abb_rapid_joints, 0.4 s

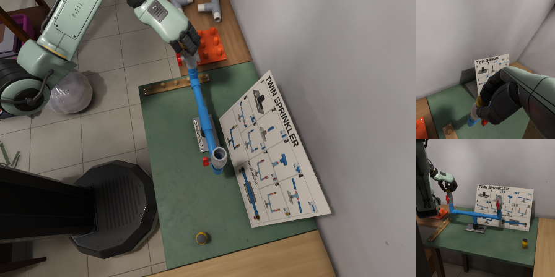R joints -34 26 89 -41 -99 89, 662 227 304, 27 11 -96, 47 -88 3, 26, tips 21 32 148, 32 78 149, 8 76 150, -13 52 67. Torso joints 840. Base. Camera 595 -270 821, 8 34 -94, 96 -28 -2
MoveAbsJ [-33.9,26.0,88.6,-40.6,-99.0,88.8], vmax, fine, tool0;
g_MoveTo 25.5;
Set_thumb [20.6,32.2,148.5];
Set_index [31.5,77.6,149.4];
Set_middle [8.2,76.0,149.6];
Set_ring [-13.5,52.2,67.3];
Set_torso [840.0];
Set_base [0.0,0.0,0.0];

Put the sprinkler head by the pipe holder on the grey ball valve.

MoveAbsJ [-33.7,25.7,87.1,-40.1,-97.9,89.8], vmax, fine, tool0;
g_MoveTo 10.3;
Set_thumb [23.1,66.7,136.0];
Set_index [28.6,62.5,144.6];
Set_middle [7.5,59.1,142.0];
Set_ring [-13.5,52.2,67.5];
